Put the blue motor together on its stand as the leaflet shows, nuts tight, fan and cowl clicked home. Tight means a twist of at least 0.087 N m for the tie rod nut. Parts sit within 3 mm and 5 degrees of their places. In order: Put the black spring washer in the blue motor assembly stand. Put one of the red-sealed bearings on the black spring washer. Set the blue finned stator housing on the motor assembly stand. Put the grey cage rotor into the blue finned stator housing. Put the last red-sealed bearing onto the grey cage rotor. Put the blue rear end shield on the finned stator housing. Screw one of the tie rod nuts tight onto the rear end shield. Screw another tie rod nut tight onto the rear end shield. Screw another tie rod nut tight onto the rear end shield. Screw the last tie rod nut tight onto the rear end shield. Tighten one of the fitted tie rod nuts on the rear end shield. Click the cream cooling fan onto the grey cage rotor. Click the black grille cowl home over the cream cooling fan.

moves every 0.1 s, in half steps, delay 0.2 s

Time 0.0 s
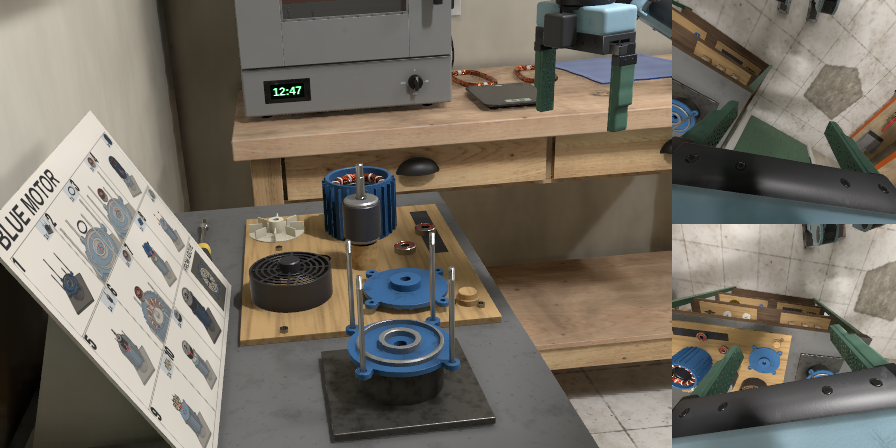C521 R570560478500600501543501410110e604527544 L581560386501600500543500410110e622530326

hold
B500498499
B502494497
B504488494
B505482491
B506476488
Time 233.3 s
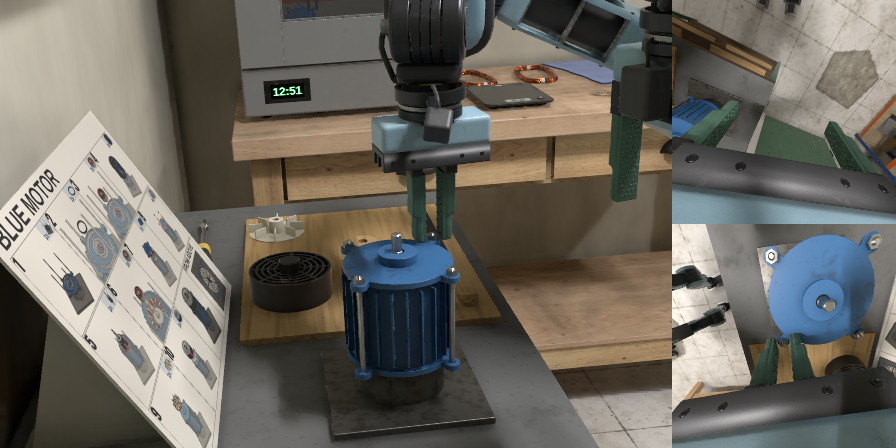C521 R522581446501600500402501480017e546521518 L563560395501600500529499404110e606527335

R500500500500390502500e493518504
R500500500500386500500
R500498500502384500500e492520502
R500500500500384500500
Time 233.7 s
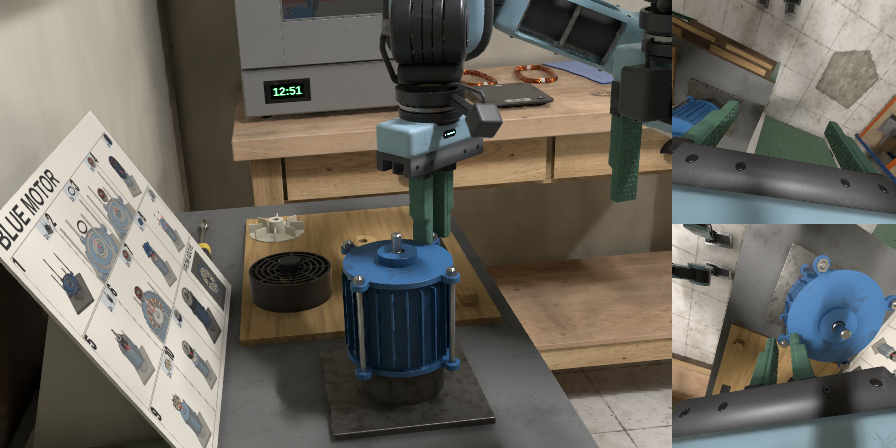C521 R522581446500600500441500420017e544525519 L563560395501600500529499404110e606528335

R500502500500384500500e494514501
R500502500502384500500
R500500500500382500500
R500502500500382500500e494518501
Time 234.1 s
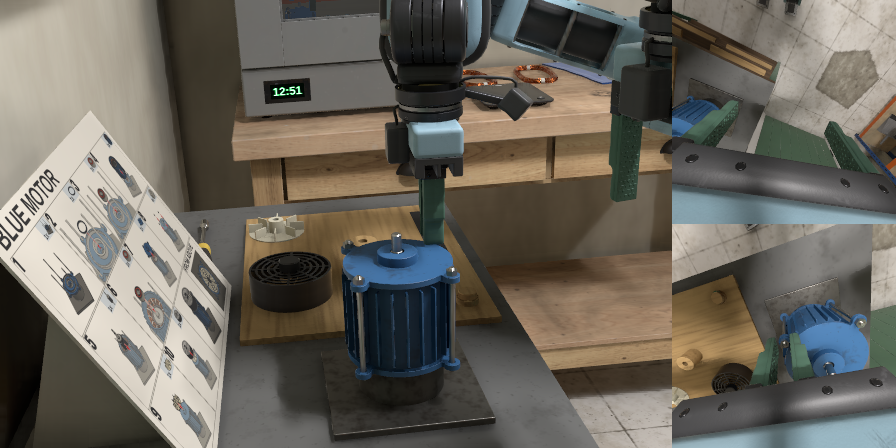C521 R522581446500600500523500403017e542529519 L563560395500600500529499404110e606527335

R500500500500384500500
R502498500500384500500
R500500500500384500500e495512497
R500502500502384500500
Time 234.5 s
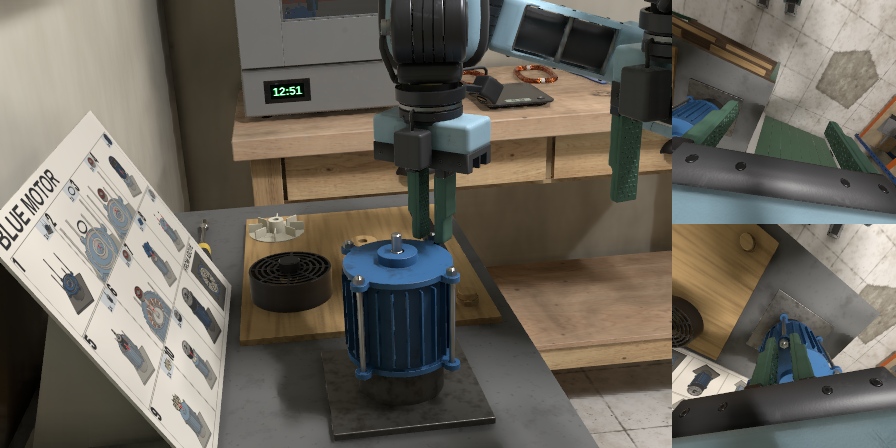C521 R522581446501600499590499456017e541533520 L563560395501600500529499404110e606527335

R500500500500384502500
R500500500500384500500e496516501
R500500500500384500500
R500500500500384500500e498510498
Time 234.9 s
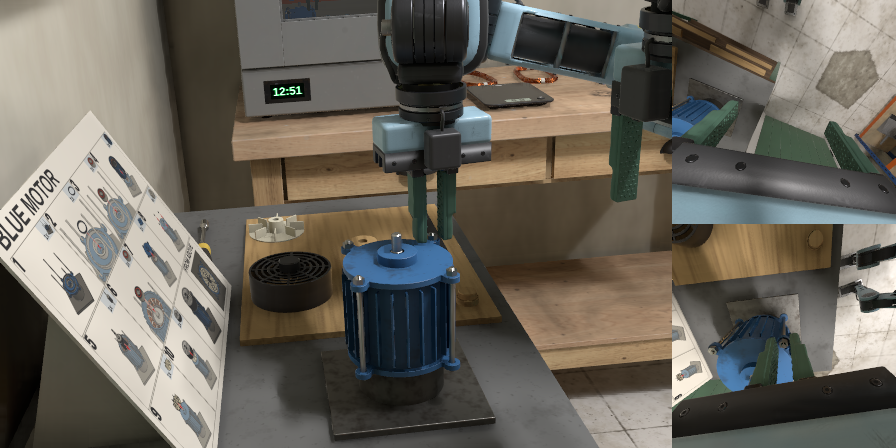C521 R522581446501600500592500540017e540536519 L563560395501600500529499404110e607527335

R500502500500382500500
R500500500500384502500e498510500
R500500500500384502500
R500500500500384500500e497510497
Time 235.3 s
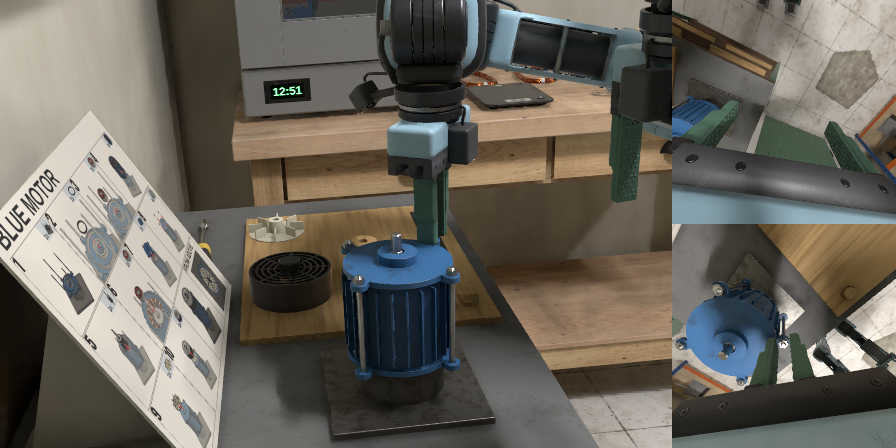C521 R522581446500600500528500596017e539539519 L563560395501600500529499404110e606527335

R500500500500384500500
R500500500500386500500e498508498
R500502500500422500500
R500500500500468500500
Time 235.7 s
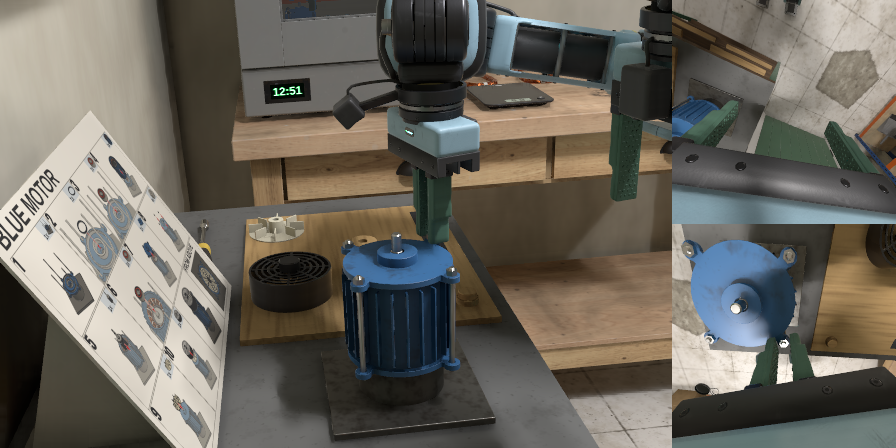C521 R522581446500600500446500584017e539541519 L563560395501600500529499404110e607527335

hold
hold
R500498500500502500484
hold
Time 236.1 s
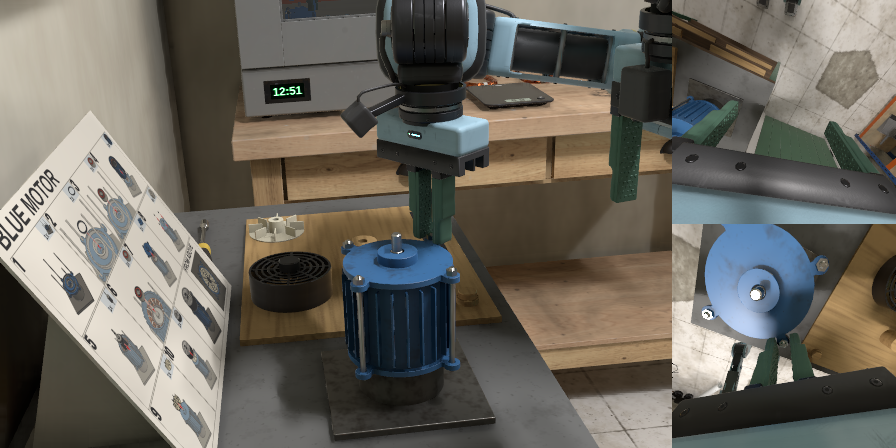C521 R522581446500600500434500575017e539542519 L563560395501600500529499404110e607527335

R500500498500500500500
R500500500
R500500500500502500500
R500500500500538500500
R500500500500582500500e502490502 Le500500502
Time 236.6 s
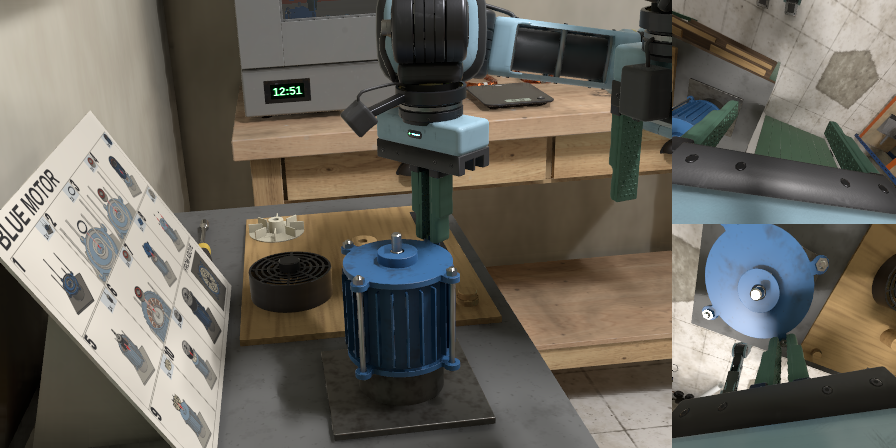C521 R522581446500600500434500576009e539542519 L563560395501600500529499404110e607527335

R500500500500604500500
R500500500500610500500
R500500500500610500500e502488500
R500500500500610500500
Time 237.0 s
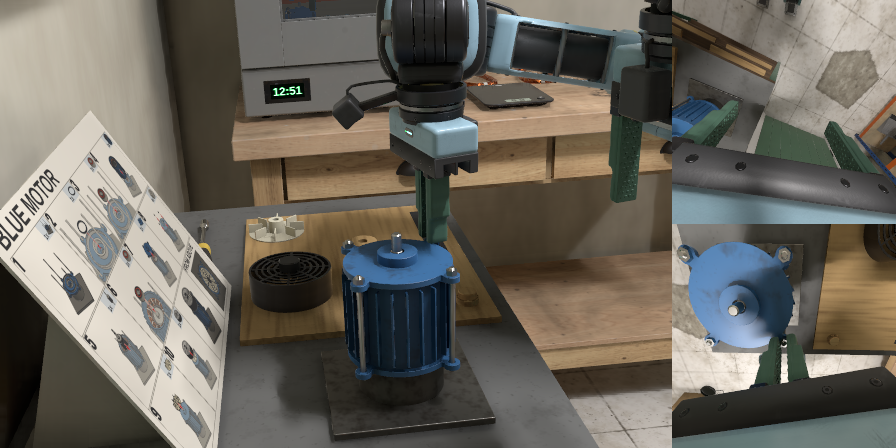C521 R522581446501600500489500599009e539540519 L563560395501600500529499404110e607527335

R498500500500610500500e504482501
R498500502500612500500
R498500502500612500500
R500500502500610500500e505484503
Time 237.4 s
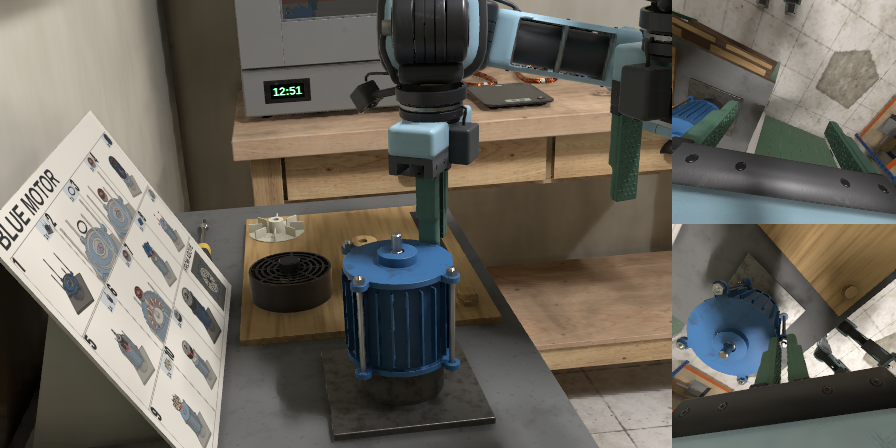C521 R522581445500600499565500576009e540537519 L563560395501600500529499404110e607527335

R500500502500610500500
R500500502502610500500
R500500502502610500500e504486499
R501500504500612500500
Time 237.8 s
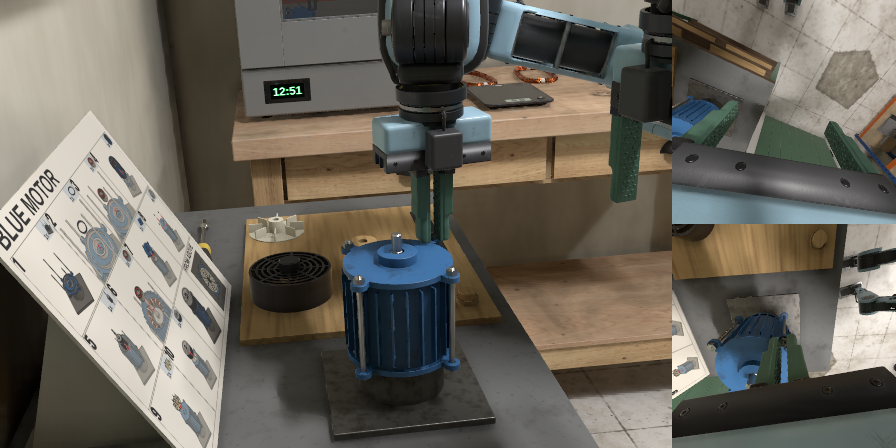C521 R522581445500600499600500503009e540535519 L563560395501600500529499404110e607527335

R501500504500612500500e504486501
R501500504500610500500
R502500502500610498500e506482499
R502500502500610498500
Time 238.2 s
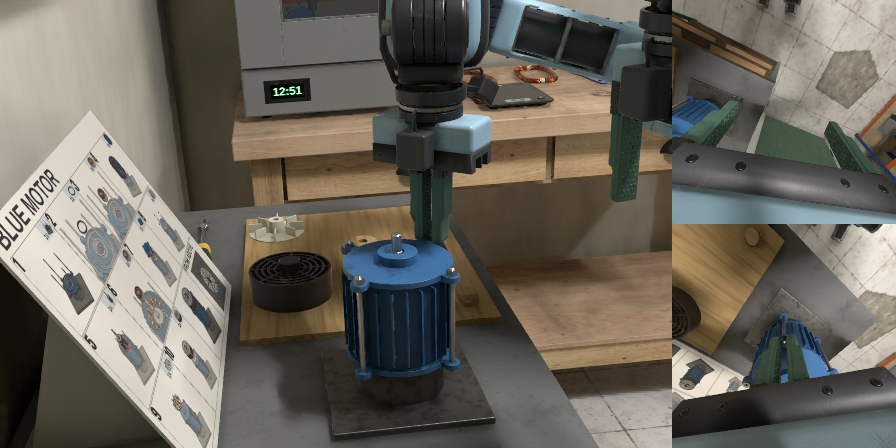C521 R522581445500600499569500428009e541532520 L563560395501600500529499404110e607527335

R502500502500610500500e506482499
R502500502500610500500
R502500502500588500500e506484499
R502500502500560498500
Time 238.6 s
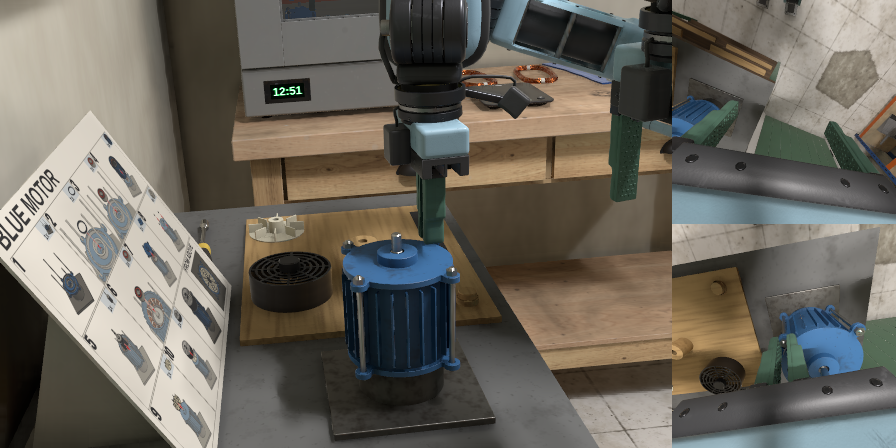C521 R522581445500600499494499400009e543528520 L563560395501600500529499404110e607527336

R502500502500546498500
R502500502500542500500
R502500500500528500500
hold
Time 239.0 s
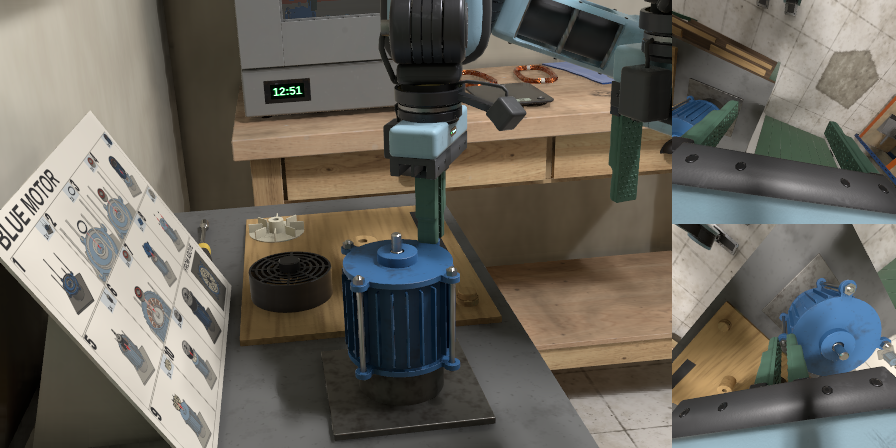C521 R522581446500600499450500413009e543526519 L563560395501600500529499404110e607527335

hold
R502500502500502500514
R502500502500502500507
hold
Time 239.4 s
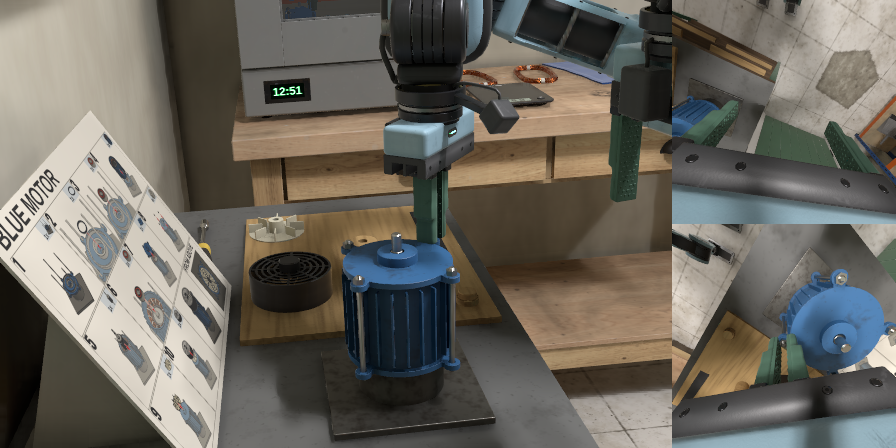C521 R522581446500600500443500418009e543526519 L563560395501600500529499404110e607527335

hold
hold
hold
R498474498e507482494
R494448499500496500500
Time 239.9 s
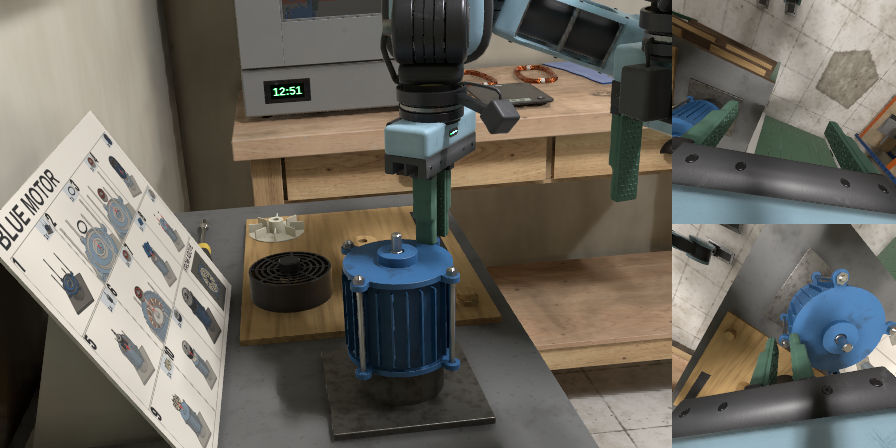C521 R522581446500600500443500418016e543526520 L563560395501600500529499404110e607527335

R471438496500480500500
R444448496500464500500
R423482494502452500500
R417518493502448500500
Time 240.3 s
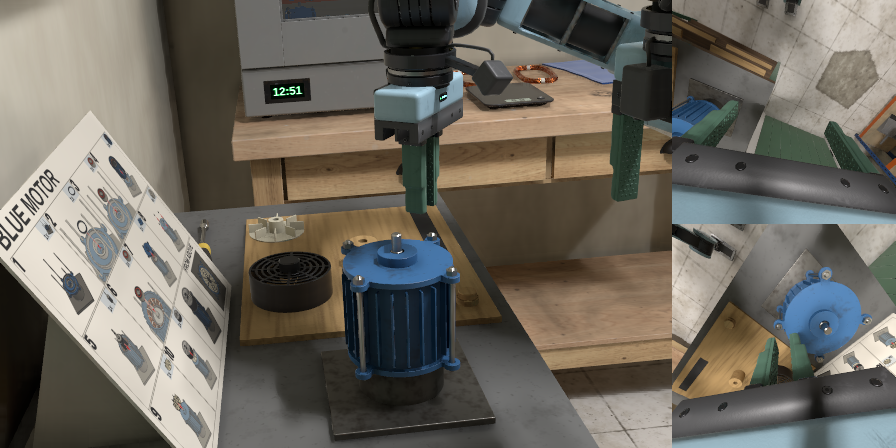C521 R516570445500600499455499411016e545523516 L563560395500600500529499404110e607527335

R429542493500454500500
R450548494500466502500e490530471
R473546498500482502500e494522489
R492536500e497512503
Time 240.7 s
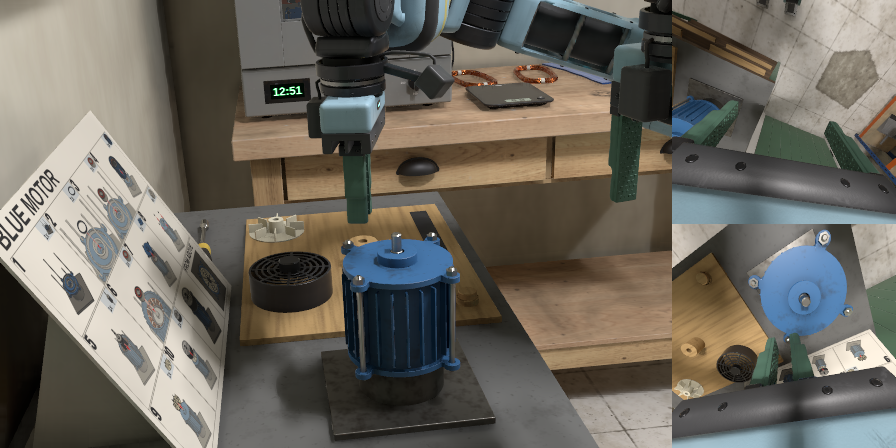C521 R501576443501600500486500401016e542530507 L563560395501600500529499404110e607527335

R498522500e497510505
Re498506502
hold
hold
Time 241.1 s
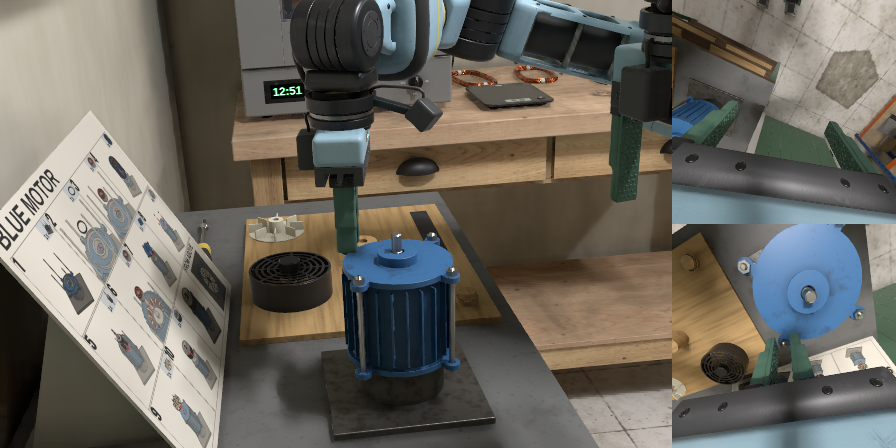C521 R500581443500600500489500401016e541532507 L563560395501600500529499404110e607527335

R500500502500500500484
R500500500
R500500500
hold
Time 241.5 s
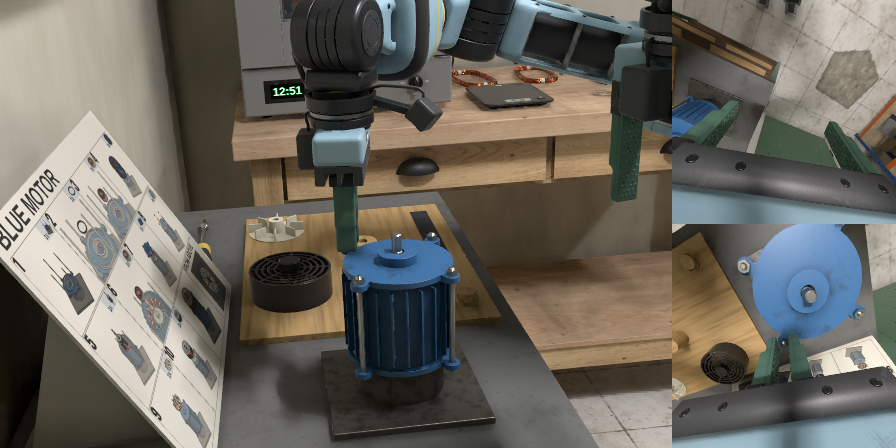C521 R500581443500600500489500401010e541532508 L563560395501600500529499404110e607527335

R500500500500502500500
R500500500500514500500
R500500500500528500500
R500500500500534500500
R500500500500534500500
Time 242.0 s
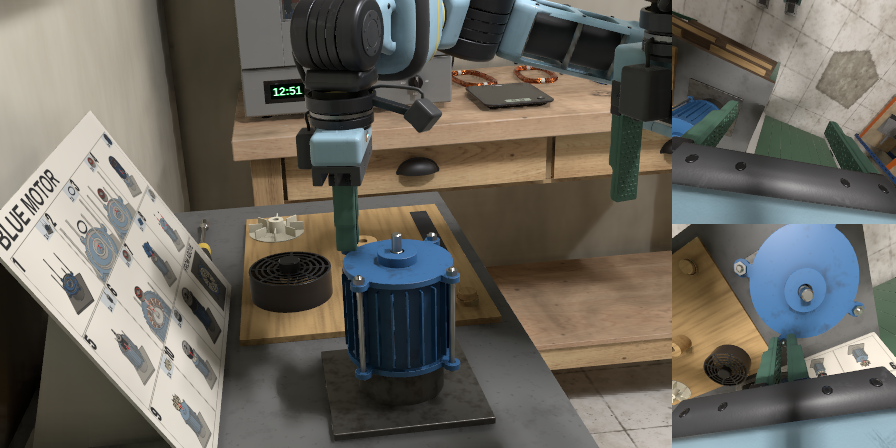C521 R500581443500600500478500402009e541532508 L563560395501600500529499404110e607527335

R500500500500534500500e504490499
R500500500500534500500
R500500500500534500500
R500500500500534500500
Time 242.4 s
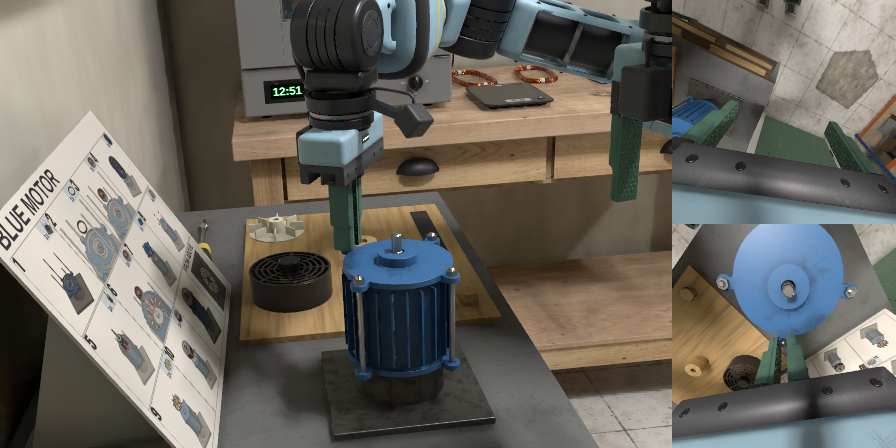C521 R500581443500600500454500411009e542531507 L563560395501600500529499404110e607527335

R500500500500534500500
R500500500500534500500
R500500500500534500500
R500500500500532500500
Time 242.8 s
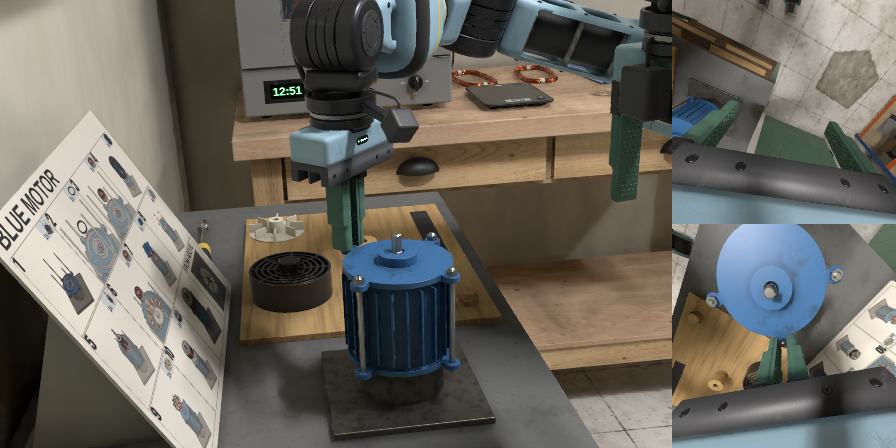C521 R500581443500600500433500426009e542531507 L563560395501600500529499404110e607527335

R500500500500520500500
hold
hold
R500500500500500500515
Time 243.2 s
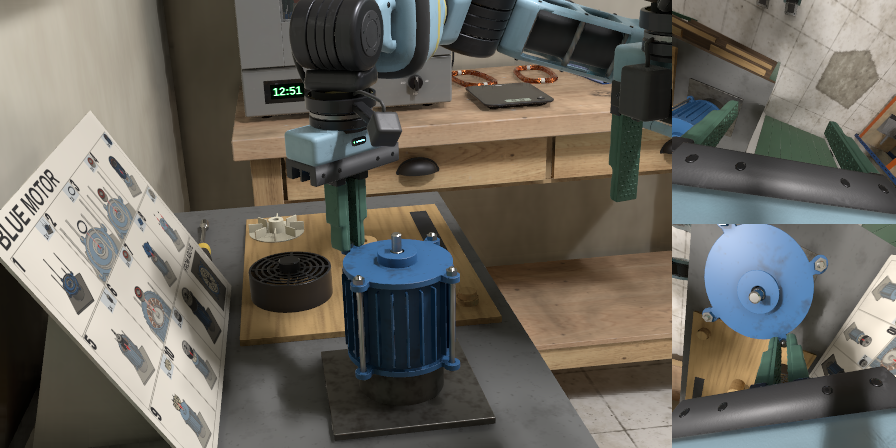C521 R500581443500600500423500436009e542531507 L563560395501600500529499404110e607527335

R500500500500500500507
hold
hold
hold
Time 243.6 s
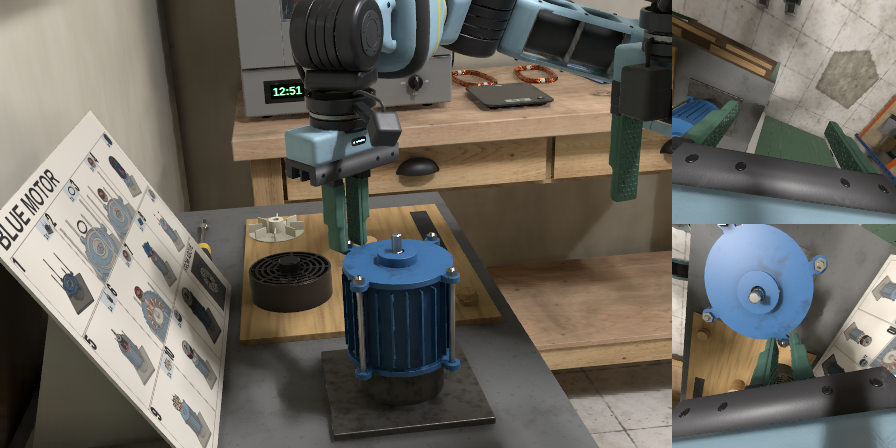C521 R500581443500600500423500436016e542531507 L563560395501600500529499404110e607527335

hold
R500474500500500500510
R499450506500498500500e512470498
R490450539500490500500e509472525
R482470577500480500500
R474492600500474500500
